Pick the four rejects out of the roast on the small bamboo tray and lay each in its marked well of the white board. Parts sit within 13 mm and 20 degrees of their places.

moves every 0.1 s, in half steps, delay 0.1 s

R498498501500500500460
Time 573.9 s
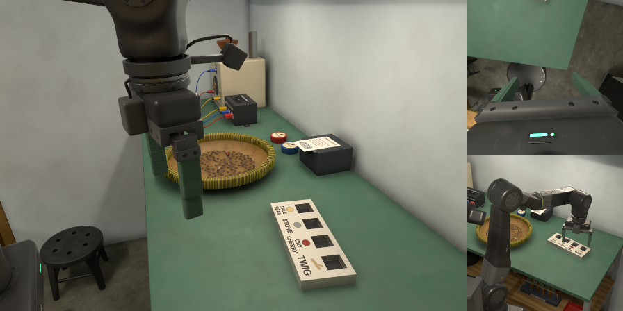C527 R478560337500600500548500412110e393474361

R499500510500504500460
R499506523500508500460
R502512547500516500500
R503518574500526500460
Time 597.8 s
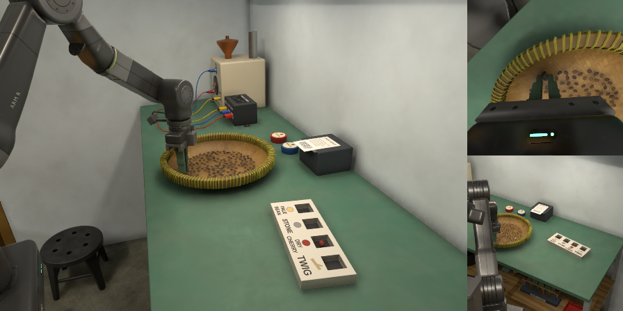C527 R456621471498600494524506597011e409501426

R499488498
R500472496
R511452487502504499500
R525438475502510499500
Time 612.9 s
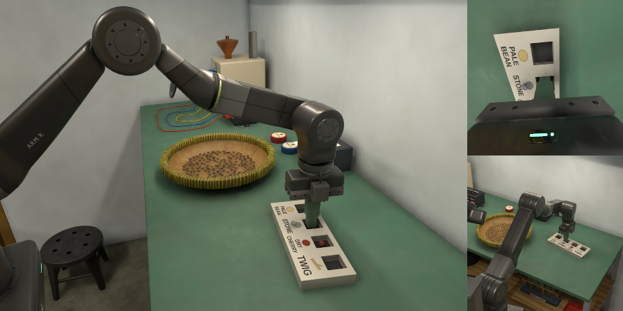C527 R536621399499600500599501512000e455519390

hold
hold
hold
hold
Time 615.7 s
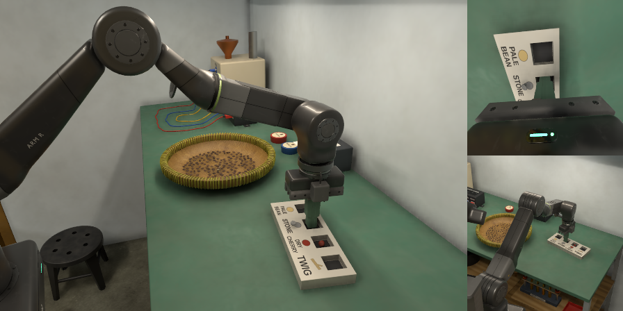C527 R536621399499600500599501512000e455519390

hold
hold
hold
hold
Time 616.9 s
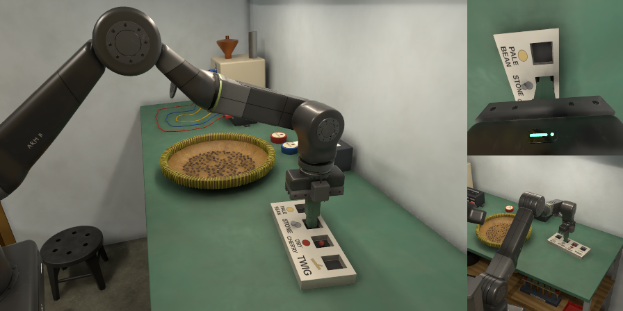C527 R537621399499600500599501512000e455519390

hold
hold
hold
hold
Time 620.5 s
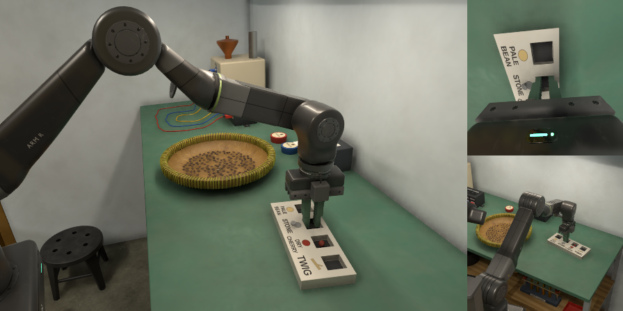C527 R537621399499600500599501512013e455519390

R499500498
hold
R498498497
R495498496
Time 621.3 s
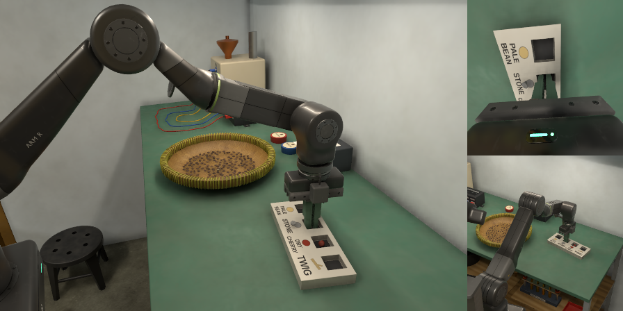C527 R536621397500600500599500512004e455518389

R496494498
R497490499
R497486499
R498484501
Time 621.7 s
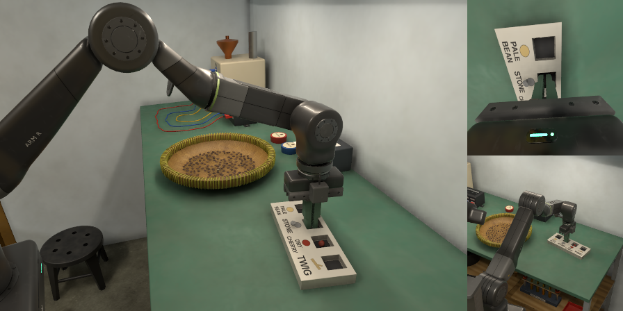C527 R536620397500600500599500512004e454517389

R500482500
R503484501500500500509
R504488500
R503492501
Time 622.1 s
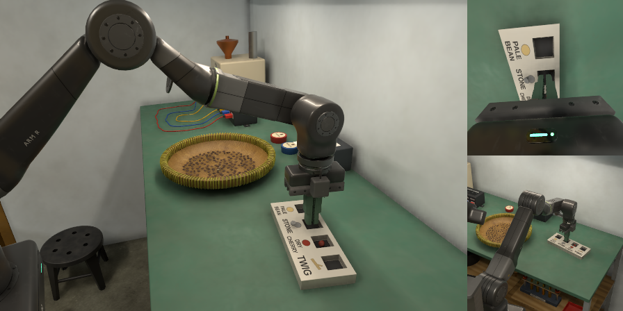C527 R536617397500600500599500512004e454517389

hold
hold
hold
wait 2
R497498499499500498497
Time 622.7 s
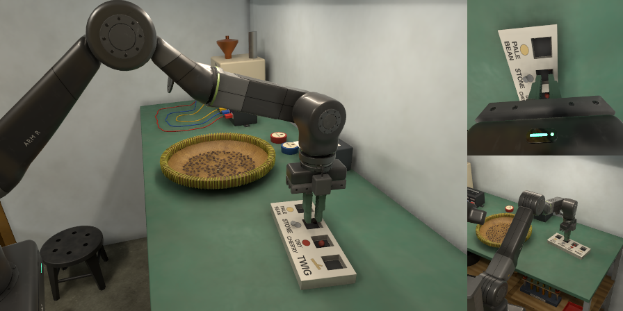C527 R537616397500600500599500512013e454517389

R499498498
R503500498
R509506495
R507514496500500500497
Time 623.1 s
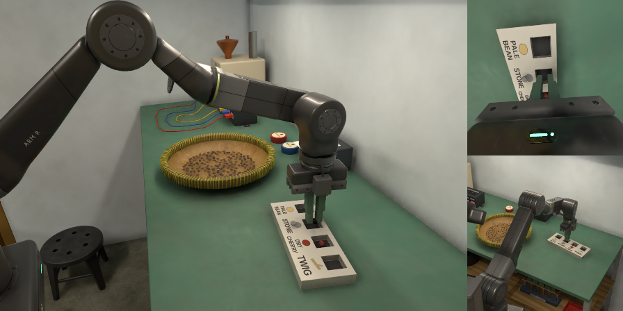C527 R538616396500600499599500512010e454517389

R501518497
R498516501500500500497
R498518501
R498508504
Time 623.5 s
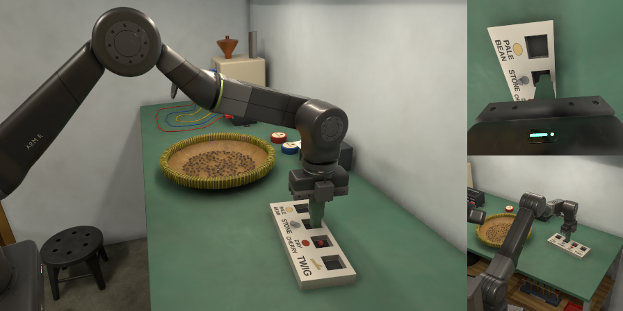C527 R538620396500600499599500512000e456519389

R497498506
R496496505
R494498501
R490498499
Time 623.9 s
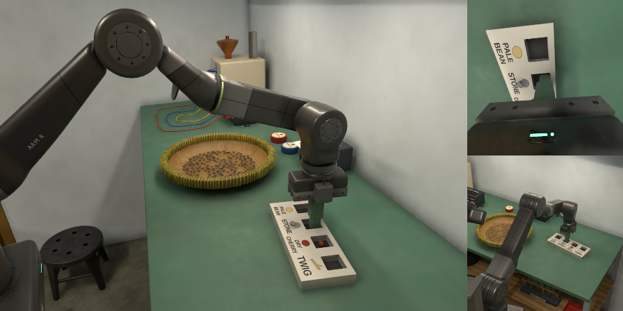C527 R538621397500600499599500512000e456519389

R490498499
R490496499
R491498500
R491498500
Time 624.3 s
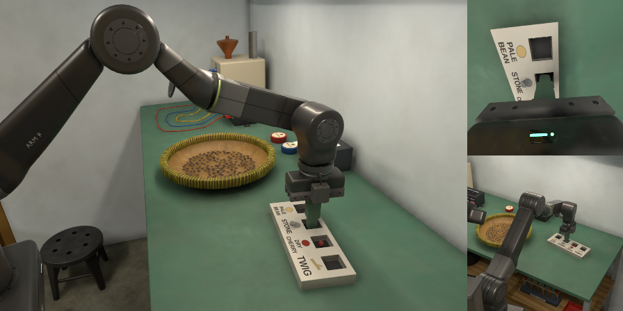C527 R536621397500600499599500512000e455518389

R490498499
R493498495
R499494494
R501486497
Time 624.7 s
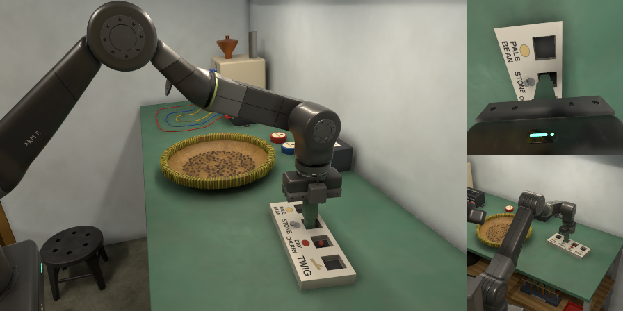C527 R535620396500600499599500512000e454517389

R501478502
R504476507
R504480511500500500513
R502490508
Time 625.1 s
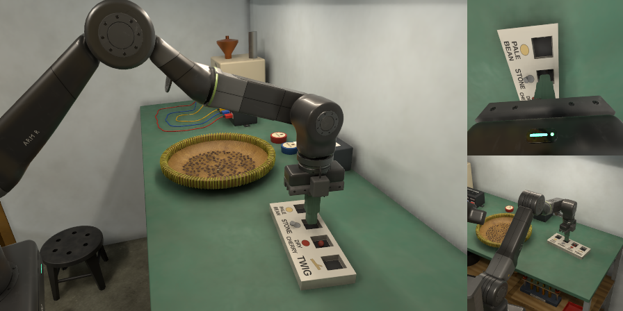C527 R536616397500600499599500512000e453516389

hold
R498498501
hold
hold
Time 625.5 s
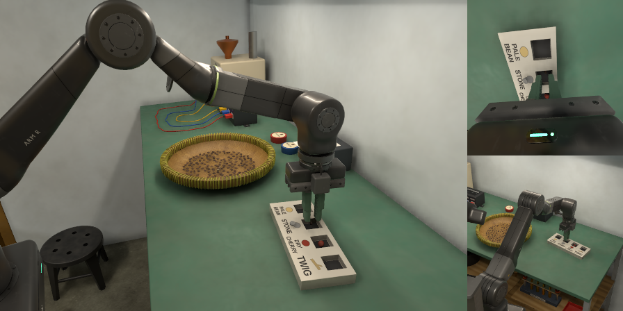C527 R537616398500600500599500512013e453516389

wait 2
R497506502
R495514503
R497518502
R498518501502498499500
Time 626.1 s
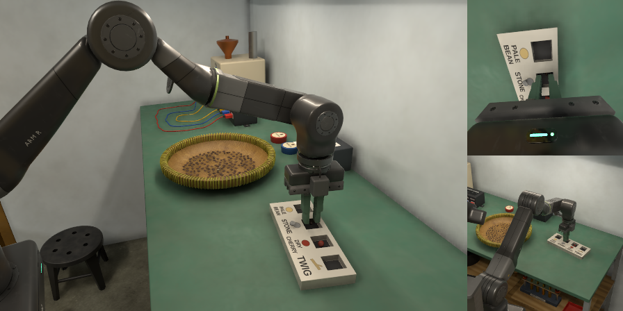C527 R536618398500600499599500512013e454517389

R497512499
R497506499500500500500
hold
R498500501
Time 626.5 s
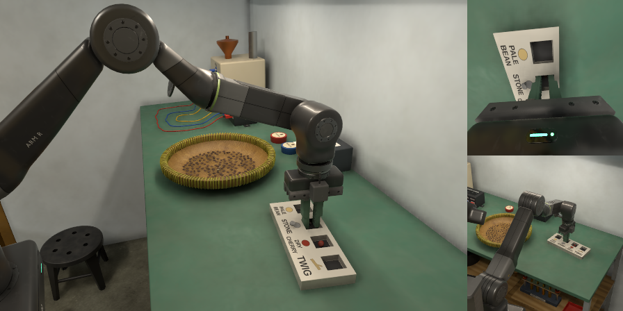C527 R536621398500600500599500512013e454518389

R498498501500500500496
hold
hold
hold
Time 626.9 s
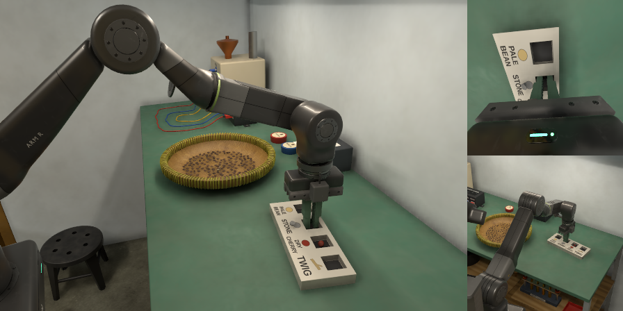C527 R536621398500600500599500512008e455518390

hold
R499496498
R499490498
R497480499
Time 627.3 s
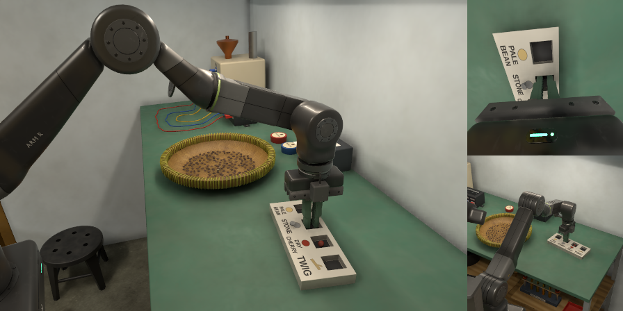C527 R536620398500600500599500512008e455518390

R496474500
R498478501
R500484500
R498490501
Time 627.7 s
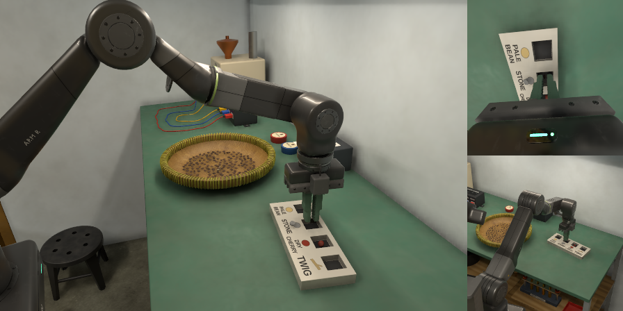C527 R536616398500600500599500512008e453516389

hold
hold
hold
R498486501
R494472506
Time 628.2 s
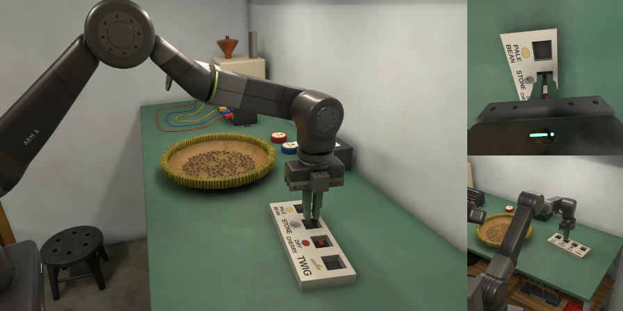C527 R536614398500600500599500512008e453516389

R482460529
R468458557500498500500
R455464583500496500500
R447476597500494500500
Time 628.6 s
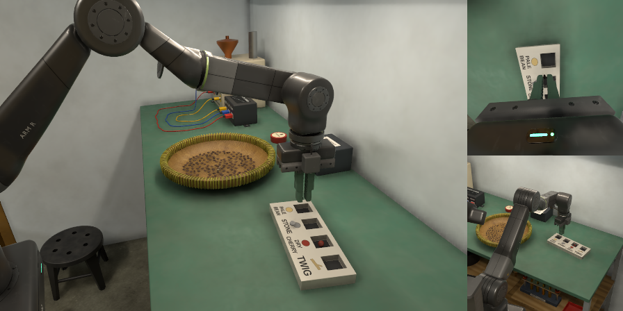C527 R532607407500600500599500513008e449512392

R444484603500494500500
R442490604500494500500
R442494604500492500500
R444496603500492500500
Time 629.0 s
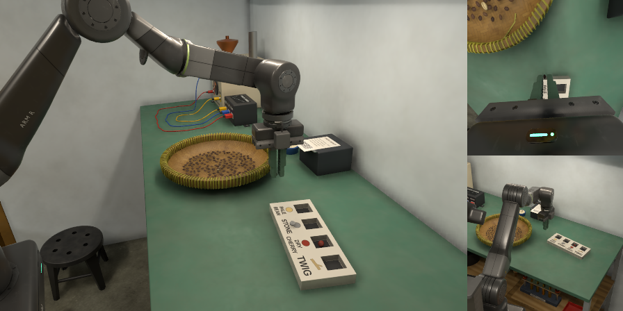C527 R518604433500600500598500519008e438507404

R444498603501494502500
R444500603501494502500
R444500603502494499500
R442500604502494499500
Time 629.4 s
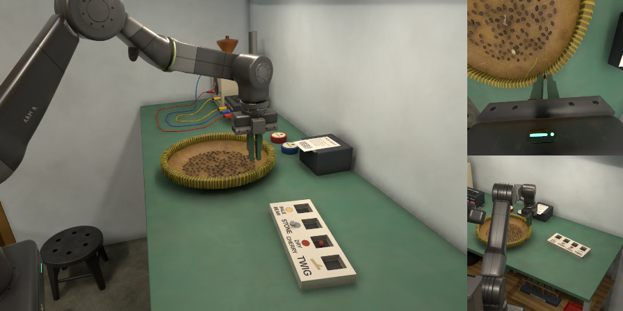C527 R508604453500600499597500523008e433508412

R442500604500494500500
R444504603501494502500
R447512601501494502500
R447518597500494500500
